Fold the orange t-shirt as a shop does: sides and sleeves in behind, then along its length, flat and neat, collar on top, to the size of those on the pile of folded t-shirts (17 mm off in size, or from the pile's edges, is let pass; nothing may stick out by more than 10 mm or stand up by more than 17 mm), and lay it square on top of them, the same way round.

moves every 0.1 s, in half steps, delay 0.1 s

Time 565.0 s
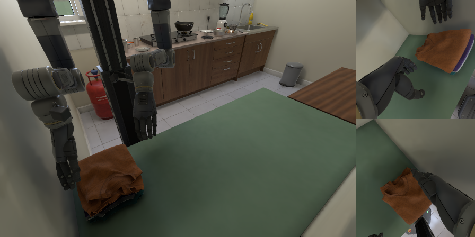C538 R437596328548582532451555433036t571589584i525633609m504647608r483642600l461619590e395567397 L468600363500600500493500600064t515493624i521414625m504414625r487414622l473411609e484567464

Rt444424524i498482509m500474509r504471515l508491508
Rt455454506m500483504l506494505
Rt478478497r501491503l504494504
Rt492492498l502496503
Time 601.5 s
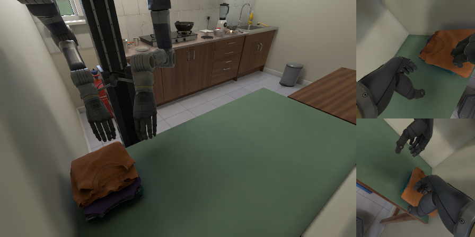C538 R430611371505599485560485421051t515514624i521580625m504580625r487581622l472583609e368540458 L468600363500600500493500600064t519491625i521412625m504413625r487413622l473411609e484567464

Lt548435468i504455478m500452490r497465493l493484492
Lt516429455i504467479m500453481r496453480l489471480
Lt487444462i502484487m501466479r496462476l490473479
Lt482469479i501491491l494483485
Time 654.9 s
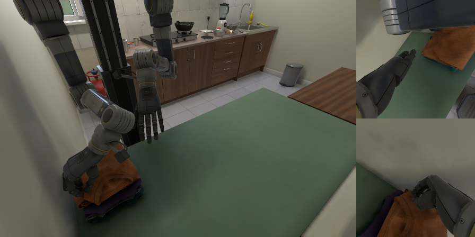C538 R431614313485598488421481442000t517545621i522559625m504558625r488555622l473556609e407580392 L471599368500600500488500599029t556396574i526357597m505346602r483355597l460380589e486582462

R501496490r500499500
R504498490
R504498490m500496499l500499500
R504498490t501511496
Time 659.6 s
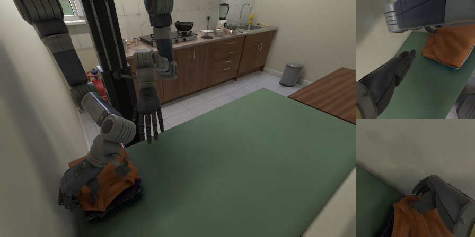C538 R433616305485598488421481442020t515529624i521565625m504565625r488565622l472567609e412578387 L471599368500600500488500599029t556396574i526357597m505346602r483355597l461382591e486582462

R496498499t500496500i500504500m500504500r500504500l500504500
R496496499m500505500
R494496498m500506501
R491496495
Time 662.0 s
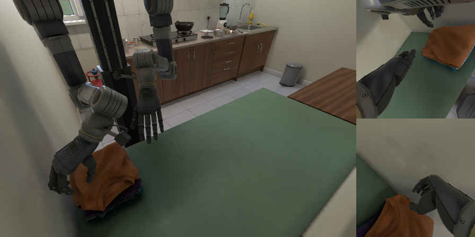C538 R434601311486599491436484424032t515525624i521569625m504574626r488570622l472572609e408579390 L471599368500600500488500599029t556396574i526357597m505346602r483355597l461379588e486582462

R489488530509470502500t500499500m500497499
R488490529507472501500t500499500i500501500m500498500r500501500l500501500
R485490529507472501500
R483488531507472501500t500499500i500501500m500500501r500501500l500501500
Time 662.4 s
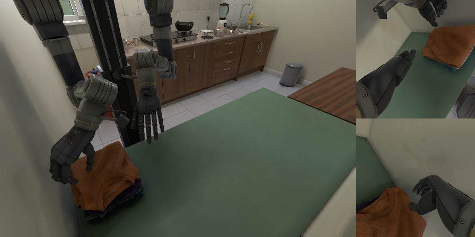C538 R432599317486599494455488411031t515524624i521570625m504571625r488570622l472572609e402581396 L471599368500600500488500599029t556396574i526357597m505346602r483355597l460379588e486582462

R483490531507470501500i500501500
R482490532509470502500t500498500i500502500m500501500r500501500l500502500
R479490532509472502500r500501500
R479492532507472501500t500498500i500502500m500502499r500502500l500502500 Ll500501500
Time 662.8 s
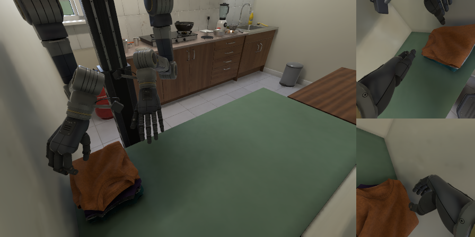C538 R428597324486599497477494403034t515523624i521571625m504571626r488572622l472574609e395583403 L471599368500600500488500599029t556396574i526357597m505346602r483355597l460379588e486582462

R478492534507472501500
R477492535509472502500t500497500i500502500m500503500r500503500l500502500 Ll500498497
R475492537509472502500 Ll499496495
R475492537507470501500t501497500i500503500m500503500r500503500l500503500
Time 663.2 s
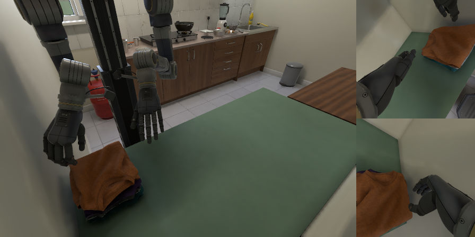C538 R423595331485599500499499400038t514520624i521574625m504574625r488574622l472576609e388582410 L471599368500600500488500599029t556396574i526357597m505346602r483355597l461381590e486582462

R475492537507470501500
R474492538509472502500t500496500i500504500m500504500r500504500l500504500
R474494538509472502500r500503500
R474494538507472501500t500496500i500503500m500503500r500503500l500504500
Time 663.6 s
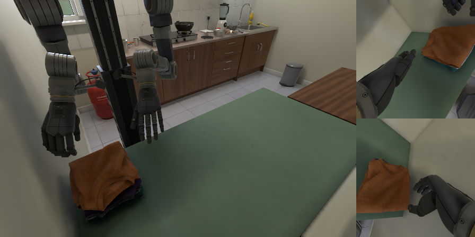C538 R418593339484599502521505402046t515517624i521577625m504577625r488578622l472580609e382581418 L471599368500600500488500599029t556396574i526357597m505346602r483355597l461380589e486582462

R473492540507470501500t500496500i500503500m500503500r500503500l500504500
R473492540509472502500t500496500i500504500m500503500r500504500
R475494537507476501500t500496500i500504500m500504500r500504500l500503500
R481494531506478500500t500497500i500503500r500503500l501503500
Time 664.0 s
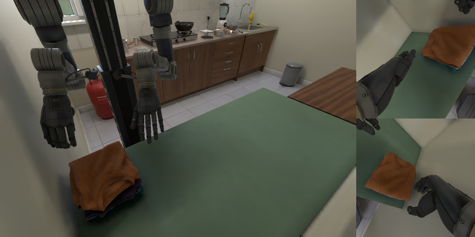C538 R412592348482598504542511410054t515512624i521581625m504581625r488582622l472584609e378578426 L471599368500600500488500599029t556396574i526357597m505346602r483355597l461380588e486582462

R486496522504484501500i500502500m500503500r500502500
R488498516504490501500
hold
hold
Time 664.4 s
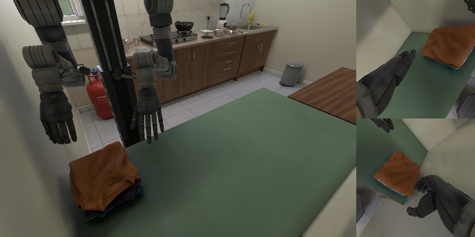C538 R409591352481598505551514415059t515510624i521584625m504584625r488584622l473587609e376577430 L471599368500600500488500599029t556396574i526357597m505346602r483355597l461380588e486582462

R500500503
hold
Ll500497497
Lt511508504i499504505m500502502
Lt523532521i498511512m500511510r501505506l500499499
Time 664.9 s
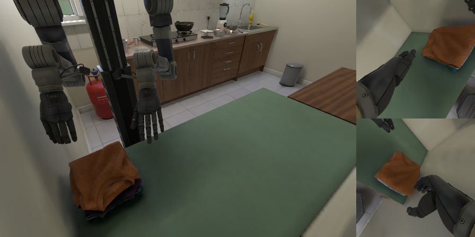C538 R409591352481598505551514415059t515510624i521584625m504585625r488585622l473587609e376576430 L471599368500600500488500599030t556397574i526357597m505347602r483355597l461378587e486582462

Lt514562538i496526522m499526518r502513512l503505506
Lt479584545i496527520m499538519r504527519l507512512
Lt441584529m500534512r504529517l509514513
Lt446554511i498514506r502521510l507509508
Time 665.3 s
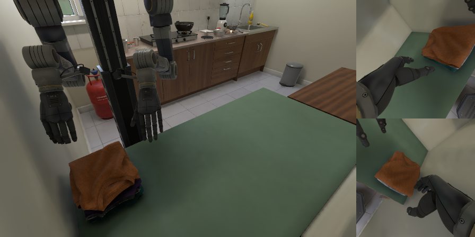C538 R409591352481598505551514415059t515510624i521584625m504585625r488585622l473587609e376576430 L471599368500600500488500599073t561471620i522384620m504381623r486376614l466386595e486582462

Lt468528498r501512505l504505504
Li500503501l502504503
Lt496503499i500499500m500502500r500503501l502504502
L499498499500504500500r500502500
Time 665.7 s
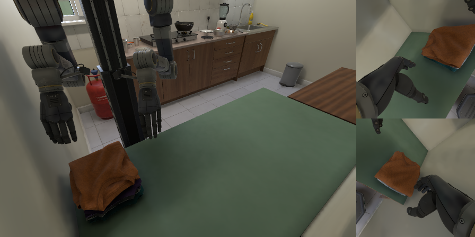C538 R409591352481598505551514415059t515510624i521584625m504585625r488585622l473587609e376576430 L471599368500600500488500599096t517511623i521398625m504393625r487393622l471395602e486582462

L497498495500508500500t498496501i500501500m500504500r500504500l501503502
L496500489500512500500t499493502m500501500
L495500485500516500500t500493501i500505500m500504500r500503500
L493500481500520500500i500505500m500505500r500504500l500502501
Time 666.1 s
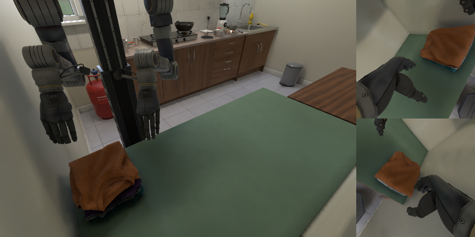C538 R409591352481598505551514415059t515510624i521584625m504585625r488585622l473587609e376576430 L470599366500600500495500600094t515507625i521399625m504396625r487397622l472398604e487582460

L491500476500524500500t500497500i500505500m500509500r500508500l500503502
L490502475500526500500t500497500i500505500m500505500r500504500
L491502476500526500500t500492500i500505500m500505500r500507500l500508504
L491504476500526500500t500497500i500505500m500505500r500504500l500505502
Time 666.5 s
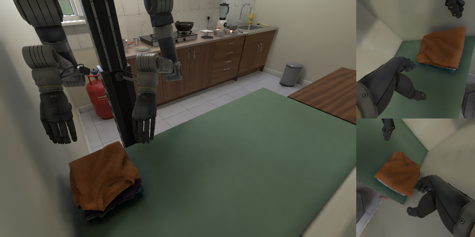C538 R409591352481598505551514415059t515510624i521584625m504585625r488585622l473587609e376576430 L468600360500600501514499599081t515502625i521406625m504404625r488404622l472402606e492581454

L490504478500526500500t500494499i500505500m500509500r500507500l500507502
L490504478500526500500t500497499i500505500m500505500l500506501
L490506475500524500500t500489500i500509500m500508500r500508500
L490506475500524500500t500495500i500505500m500505500r500510500l499500499
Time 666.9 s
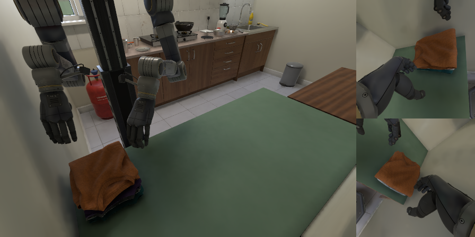C538 R409591352481598505551514415059t515510624i521584625m504585625r488585622l473587609e376576431 L466601355501600501533498594067t515494624i521413625m504412625r488411622l473415610e497579447

L491508476500526500500t500492500i500508500m500508500r500507500l499502499
L491508476500526500500t500491500r500505500l499504498
L491508476500526500500t500493500i500508500m500508500r500505500
L491510476500526500500m500505500r500505500l500506499
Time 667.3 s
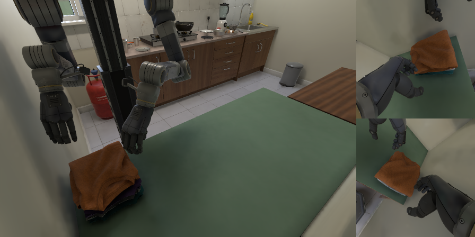C538 R409591352481598505551514415059t515510624i521584625m504585625r488585622l473587609e376576431 L464603349501600502551498586047t515484624i521422625m504421625r488420622l473421610e502576439

L491510476500526500500t500497500i500505500m500505500r500505500
L490510475500524500500t500497500i501505500m500505500r500506500l500505500
L491512476500524500500t500496500l500502500
L491512476500526500500t500498500i500501500m500501500
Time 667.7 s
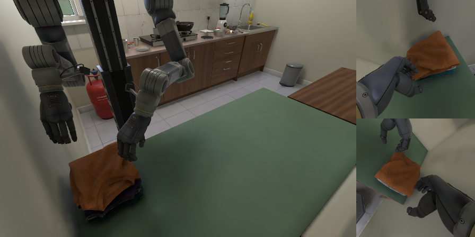C538 R409591352481598505551514415059t515510624i521584625m504585625r488585622l473587609e376576431 L462606343502600502567497574036t515480624i521429625m504428625r488428622l473426609e505571431

L491512476500526500500t500488498i499506499m500503499
L492512479500522500500t500498500i500502500m500501500
L493512483500518500500t500492498i500504499m500503499
L496508489500514500500t500505501i500497501m500499501
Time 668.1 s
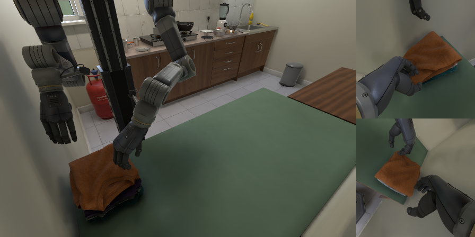C538 R409591352481598505551514415059t515510624i521584625m504585625r488585622l473587609e376576431 L461609338503600502579496561026t515473624i521433625m504430625r488429622l473427609e505566423

L497504495500508500500
hold
L499500501i500499500
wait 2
L501500501
